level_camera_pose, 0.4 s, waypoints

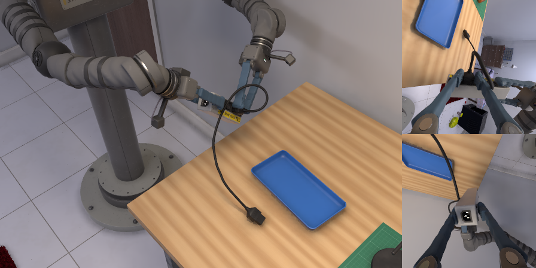R -28 753 855, 55 73 41, -79 30 53, 45. L 57 810 894, -35 54 -77, -40 -83 -40, 28. Camera 986, -5 71 70, 100 7 0
R493688464555573541421530553045 L514703474465554423460417460028

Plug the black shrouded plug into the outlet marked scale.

R495688462561571536425535557035 L514703472465554423458418462000
